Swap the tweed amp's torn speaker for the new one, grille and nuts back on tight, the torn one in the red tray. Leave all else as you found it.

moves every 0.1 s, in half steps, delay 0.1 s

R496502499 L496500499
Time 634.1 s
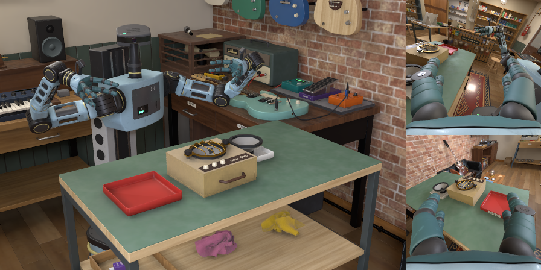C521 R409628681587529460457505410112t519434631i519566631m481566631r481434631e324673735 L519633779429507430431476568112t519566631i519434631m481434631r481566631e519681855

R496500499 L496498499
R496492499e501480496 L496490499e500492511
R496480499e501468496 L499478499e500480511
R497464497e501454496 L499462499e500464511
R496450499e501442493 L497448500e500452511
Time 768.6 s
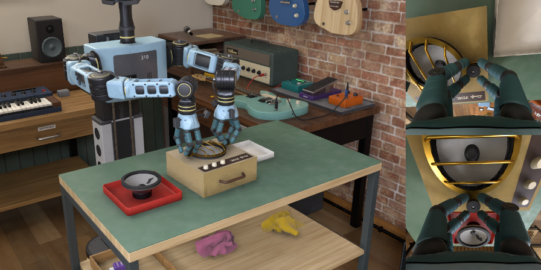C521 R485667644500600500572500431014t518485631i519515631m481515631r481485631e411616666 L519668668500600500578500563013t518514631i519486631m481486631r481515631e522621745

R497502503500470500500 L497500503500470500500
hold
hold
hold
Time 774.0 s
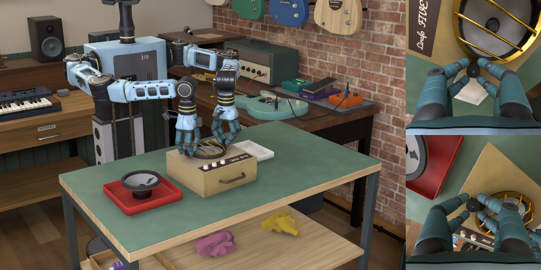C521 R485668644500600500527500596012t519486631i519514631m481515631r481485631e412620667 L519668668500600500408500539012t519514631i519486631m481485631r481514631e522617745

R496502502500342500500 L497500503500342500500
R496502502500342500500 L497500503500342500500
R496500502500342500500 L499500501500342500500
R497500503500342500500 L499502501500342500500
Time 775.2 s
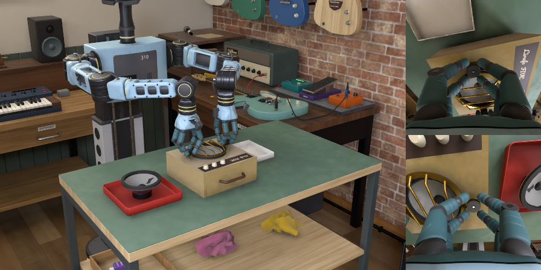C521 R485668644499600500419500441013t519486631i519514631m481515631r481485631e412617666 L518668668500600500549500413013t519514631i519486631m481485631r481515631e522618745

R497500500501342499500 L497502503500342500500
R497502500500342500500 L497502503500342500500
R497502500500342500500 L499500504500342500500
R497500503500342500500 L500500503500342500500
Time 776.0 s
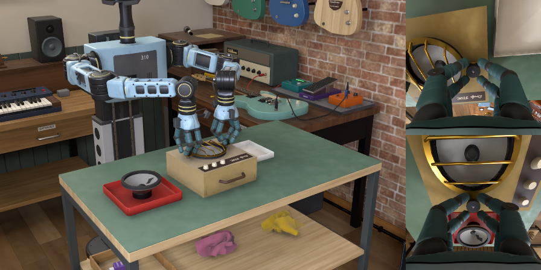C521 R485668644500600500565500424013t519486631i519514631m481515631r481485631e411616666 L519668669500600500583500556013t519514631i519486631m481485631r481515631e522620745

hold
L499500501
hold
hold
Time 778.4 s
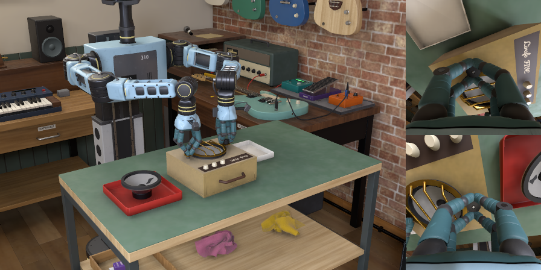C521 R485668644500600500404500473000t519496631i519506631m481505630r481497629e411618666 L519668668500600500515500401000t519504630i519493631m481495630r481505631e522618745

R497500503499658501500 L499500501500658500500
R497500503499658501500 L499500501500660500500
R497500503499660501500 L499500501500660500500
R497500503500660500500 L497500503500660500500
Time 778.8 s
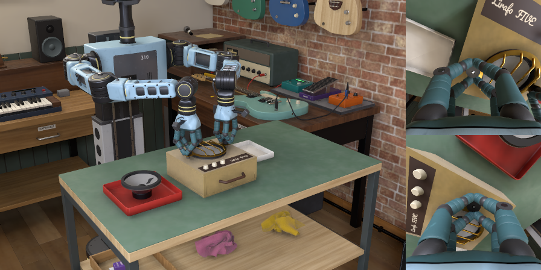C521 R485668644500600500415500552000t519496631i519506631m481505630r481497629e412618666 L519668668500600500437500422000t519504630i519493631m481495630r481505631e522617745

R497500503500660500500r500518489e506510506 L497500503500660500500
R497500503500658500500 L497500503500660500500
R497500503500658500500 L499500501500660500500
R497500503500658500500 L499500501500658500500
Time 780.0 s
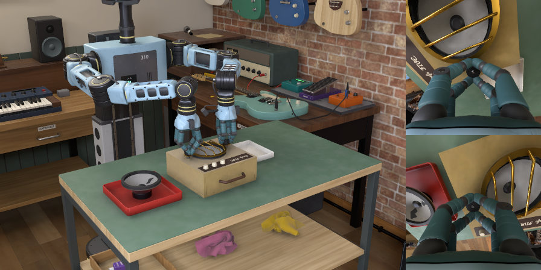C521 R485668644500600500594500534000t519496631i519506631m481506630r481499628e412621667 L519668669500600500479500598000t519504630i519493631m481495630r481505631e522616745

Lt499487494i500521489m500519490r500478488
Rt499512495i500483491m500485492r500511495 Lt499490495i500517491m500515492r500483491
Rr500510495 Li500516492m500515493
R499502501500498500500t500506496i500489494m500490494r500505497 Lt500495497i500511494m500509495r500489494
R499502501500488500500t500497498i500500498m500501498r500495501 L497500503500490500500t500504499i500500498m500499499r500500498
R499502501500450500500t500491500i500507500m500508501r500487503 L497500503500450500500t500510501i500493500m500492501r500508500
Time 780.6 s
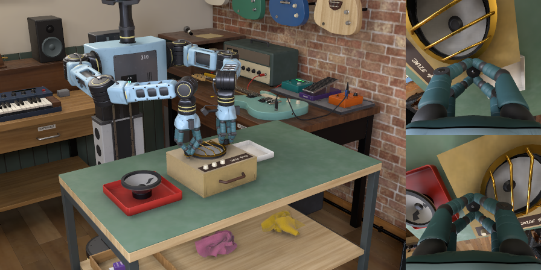C521 R485668644500600500594500533000t519495631i519506631m481506630r481498628e412621667 L519668668500600500480500598000t519505630i519493631m481494630r481506631e522616745

R497500503500406500500t499491500i500508500m500510501r500486503 L497500503500406500500t500509501i500492501m500492501r500509500
R497500503500372500500i500507501r500487503 L497500503500370500500m500493501
R497500503500354500500r500495501 L499502501500354500500
R497500503500346500500 L499502501500346500500t500501500
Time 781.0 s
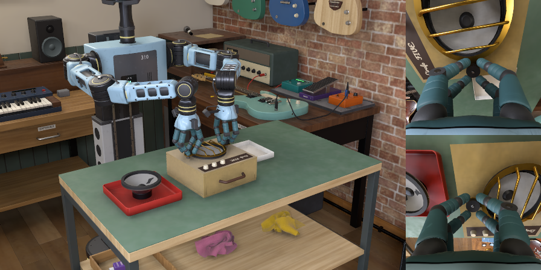C521 R485668644500600500577500564011t518486631i519513631m481513631r481486631e412621667 L518668669500600500447500585011t519514631i519487631m481487631r481513631e522616745

R497500503500344500500 L499502501500344500500
R497500503500342500500 L497502503499342499500
R497500503500342500500r500501500 L497500503499342499500
R497502500499342499500 L497500503499342499500
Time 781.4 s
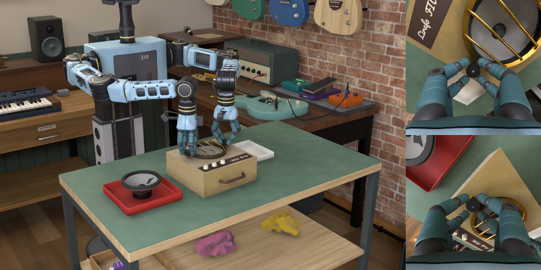C521 R485668644500600500507500600013t518485631i519514631m481515631r481484631e412620667 L518668668500600500402500520013t519515631i519485631m481485631r481515631e522617745

R497502500500342500500 L500500503500342500500
R497502500501342499500 L499502501500342500500
R497500503500344500500 L499502501500342500500
R497500503500344500500 L497502503500342500500
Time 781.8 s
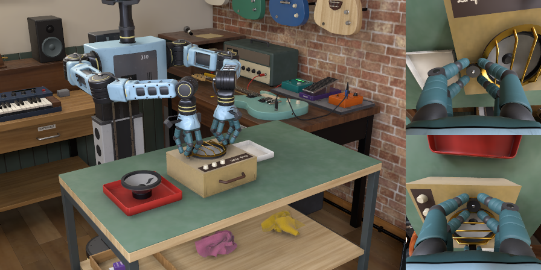C521 R485668644500600500431500573013t518485631i519514631m481515631r481485631e412619667 L519668668500600500419500442013t519515631i519485631m481485631r481515631e522617745

R497500503500342500500 L497500503500342500500
R497500503500342500500 L497500503500342500500
R497502503501342499500 L497500503500342500500
R499502501501342499500 L499502501500342500500
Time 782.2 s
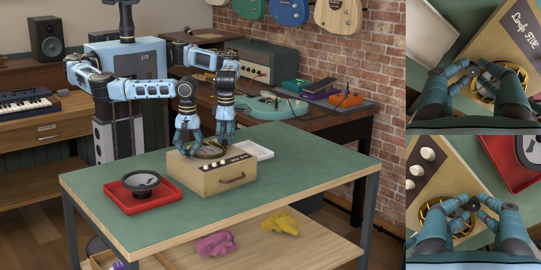C521 R485668644499600500400499499013t518485631i519514631m481515631r481485631e412618666 L518668668500600500488500401013t519515631i519485631m481485631r481515631e522618745

R497502500501342499500 L499502501500342500500
R497500500500342500500 L499502501500342500500
R497500503499342499500 L497500503500342500500e494512494
R497500503499344499500 L497500503500342500500
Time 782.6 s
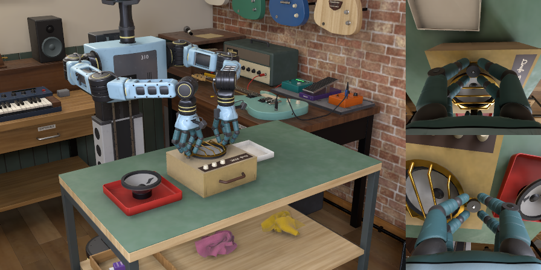C521 R485668644500600500433500426013t518485631i519514631m481515631r481485631e412617666 L519668668500600500565500424013t519515631i519485631m481485631r481515631e522618745

R497502503500350500500 L497500503500350500500
R496502502500388500500 L499502501500388500500
hold
L499502501500470500500
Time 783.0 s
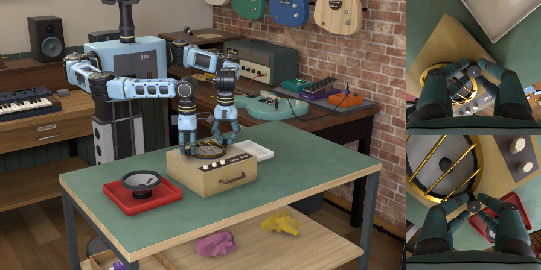C521 R485668644500600500504500400013t518485631i519514631m481515631r481485631e411617666 L518668669500600500600500491013t519515631i519485631m481485631r481515631e522620745

hold
hold
hold
R499500501
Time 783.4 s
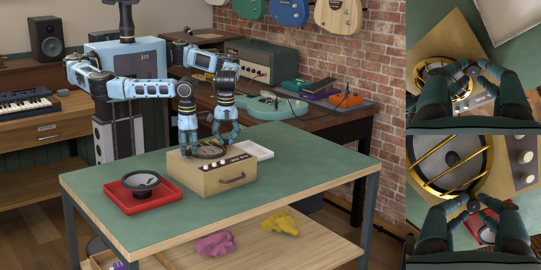C521 R485668644500600500517500401013t518485631i519514631m481515631r481485631e411617666 L518668668500600500600500504013t519515631i519485631m481485631r481515631e522620745

R499500501500500500500
hold
hold
Rt500504501i500495500m500496501r500506500 L499500504t500495500i500505500m500505500r500495500
L499498504
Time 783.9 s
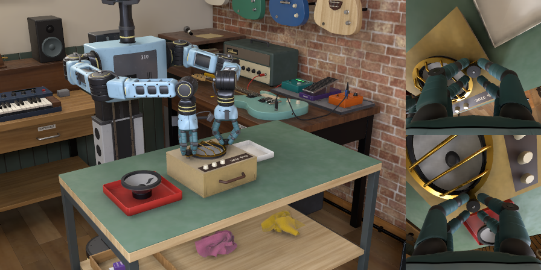C521 R485668644500600500517500401013t518485631i519514631m481515631r481485631e411617666 L518668668500600500600500504013t519515631i519485631m481485631r481515631e522620745

Rt500504500i500495500m500495500r500506500 Lt500495500i500505500m500505500
Rt500506500i500495500m500494500r500506500 Lt500495500i500505500m500505500r500495500
Rt500506500i500495500m500494500r500506500 L499500501t500495500i500505500m500505500r500495500
R497502503500508500500t500505500i500495500m500494500r500501499 L499500501500508500500t500495500i500505500m500505500r500495500
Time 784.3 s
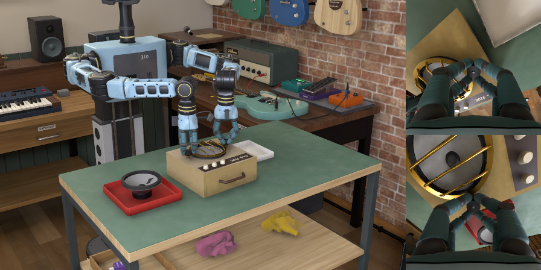C521 R485668644500600500517500401000t518492631i519508631m481509632r481491632e411616666 L519668669500600500600500504000t519508631i519492631m481491631r481509631e522620745

R497502503500546500500t500503498i500495497m500494497r500507496 L499502501500546500500t500498499i500504498m500505498r500496498
R499502501500592500500t500511495i500484493m500484492r500518492 L499502501500592500500t500492496i500512494m500512494r500488494
R499502501500628500500t500513494i500481490m500481490r500521490 L499502501500628500500t500488494i500518491m500517491r500483491
R499500501500648500500t500513494i500481490m500481490r500520490 L499500501500648500500t500487494i500520490m500518491r500482491
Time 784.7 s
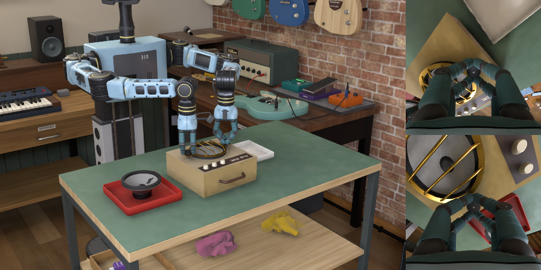C521 R485668644500600500491500400000t518494631i519505631m481506631r481495631e411617666 L518668669500600500598500478000t519505631i519494631m481494630r481506630e522620745

R497500503500654500500t500514493i500480488m500479488r500521488 L499500501500654500500t500487493i500521488m500519489r500480489
R497500503500656500500t500513493i500480488m500479488r500520488e503506503 L497500503500658500500t500487493i500521487m500519488r500480488
R497500503500658500500t500514492i500479487m500478487r500522487 L497500503500658500500i500523486m500520488r500479488
R497500503499658501500 L497500503499660499500
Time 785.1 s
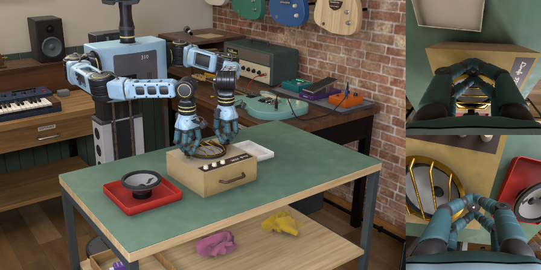C521 R485668644500600500423500437000t518496630i519503630m481505631r481498630e411617666 L519668668500600500553500415000t519502630i519495631m481497629r481505630e522619745

R497500503499658501500 L497500503499658499500t499487493
R497500503499658501500 L497500503500658500500
R497500503500660500500 L499500501500658500500r500478487
R497500503500660500500t500515492i500481489m500478487r500520488 L499500501500660500500
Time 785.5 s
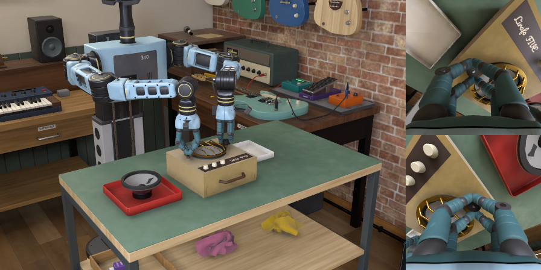C521 R485668644500600500401500514000t518494631i519503630m481507632r481498631e412618666 L519668669500600500473500404000t519502630i519494631m481498629r481505630e522618745

R496500504500660500500t500517491i500480487m500475485r500522486 L497500503500660500500
R496502504500658500500 L497500503499660501500
R497502506500658500500i500480488 L499500504500658500500
R497502506500658500500 L500500503500658500500
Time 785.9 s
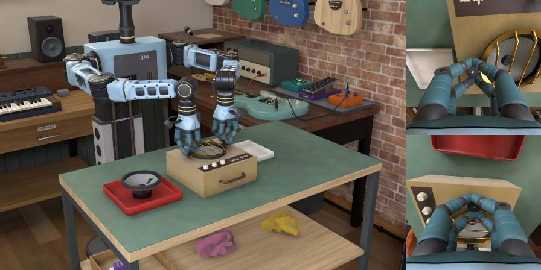C521 R485668644500600500443500582000t518493631i519503630m481506631r481499630e412618666 L518668668500600500411500455000t519502629i519493632m481498629r481506631e522618745

R497500503500660500500 L500502503500658500500
R499502501500660500500t500515492i500483490m500478487r500518489e510506504 L501502501500658500500t500489494i500524486m500517490r500478487
R499502501500660500500t500517491i500482489m500475485r500519488 L501502501500660500500t500488493i500526484m500518489r500475485
R499502501500660500500 L503502500500660500500
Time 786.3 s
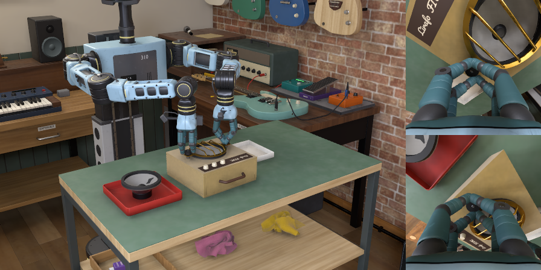C521 R485668644500600500522500598000t518492632i519500628m481509632r481501629e411619666 L518668669500600500406500535000t519500629i519493632m481501628r481510632e522617745

R499502501500660500500 L499502501500660500500
R499500501500652500500i500484490 L497500503500652500500
R500502503500614500500m500469483r500513492 L499500501500614500500i500526485
Rt500520490 L499502499
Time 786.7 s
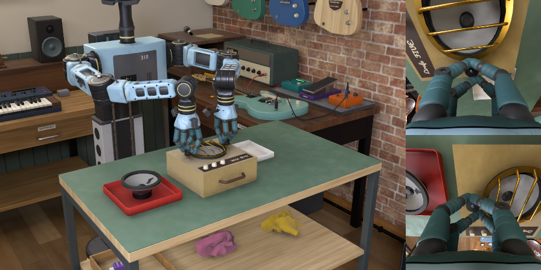C521 R485667644500600500586500551000t518491632i519500629m481512633r481504627e412620667 L519667669500600500461500592000t519500628i519493632m481501628r481510632e523617746

R497502500500532500500r500514491 Lr500472484
hold
R499502501500504500500 Lt499490495m500515491
Li500527484
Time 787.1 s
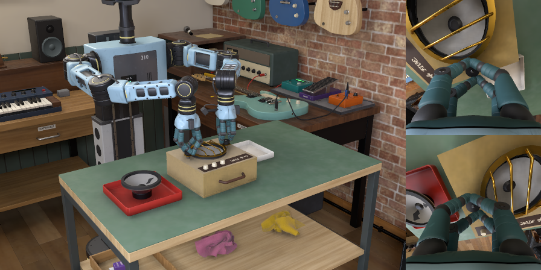C521 R485667644500600500595500532000t518491632i519500629m481512633r481504627e412621667 L519667669500600500481500598000t519500628i519492633m481501627r481510632e522617745

hold
Rm500470483 Lt500490495m500515491r500473485
Rt500513493i500490494m500478488r500506496 Lt500496497i500520488m500507495r500480489
Rt500501497i500505500m500493495r500491502 Lt500508501i500504495m500493501r500495496
Rt500492499i500516502m500505498r500480504 Lt500516503i500493498m500483504r500506499
R496502502t500491500i500516502m500507498r500480504 Lt500515503i500492499m500484503r500507499
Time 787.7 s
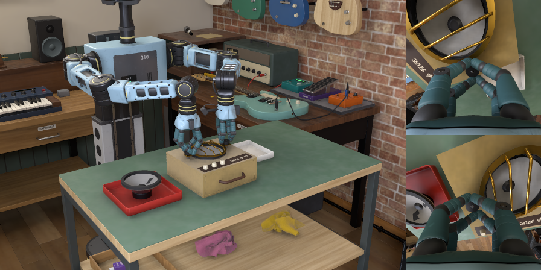C521 R485668644500600500595500532000t518490631i519503629m481512632r481501627e412620667 L519668669500600500481500598000t519504628i519491631m481498628r481510631e522617745

Rr500481504 Li500492500m500487503
Ri500506501m500503500r500484503 Lm500492501
Rr500494501 Li500498500m500497500
Rt500501500r500500501 Lm500499500
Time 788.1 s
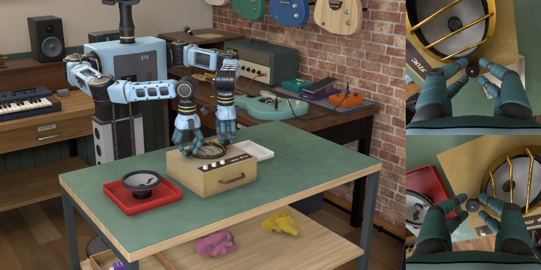C521 R485668644500600500595500532019t518482631i519517631m481518631r481481631e412621667 L518668668500600500481500598017t519517631i519484631m481483631r481516631e522617745

hold
Rr500502500
hold
hold
R497488503r500501500 L497488503
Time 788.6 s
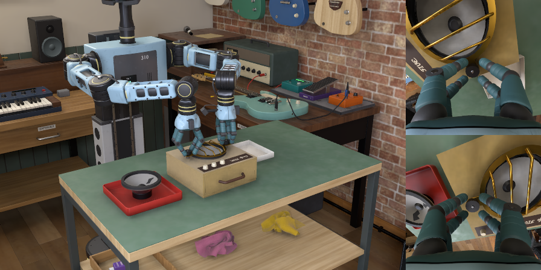C521 R485668644500600500595500532018t518483631i519517631m481517631r481482631e412621667 L518668668500600500481500598018t519517631i519483631m481482631r481517631e522617745

R497472503 L499472501
R497450503 L499450501
R497438503 L497438503
R497448503 L497448503
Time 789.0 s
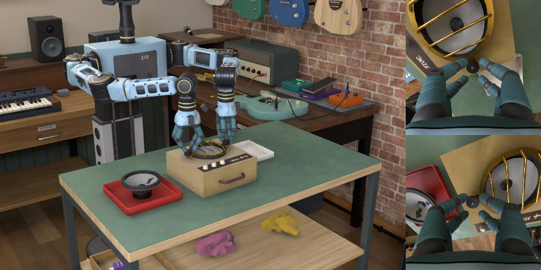C521 R485663644500600500595500532018t518483631i519517631m481517631r481483631e412619667 L519663668500600500480500598018t519517631i519483631m481482631r481517631e522615745

hold
hold
hold
hold
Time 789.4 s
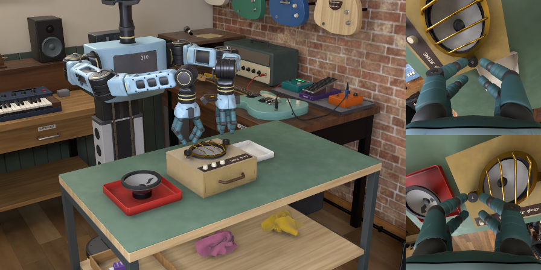C521 R485658644500600500595500532018t518483631i519517631m481517631r481483631e413616667 L518658668500600500480500598018t519517631i519483631m481482631r481517631e522612745

hold
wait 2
R481492488491492495500t500488500i500511500m500511500r500488500 L513492510491490495500t500512500i500487500m500488500r500513500
R464482471481482488500t500476500i500523500m500523500r500476500 L529482519481478488500t500524500i500475500m500476500r500525500
R438470452466468481500t500467500i500533500m500533500r500466500 L549470530464460480500t500534500i500466500m500466500r500534500
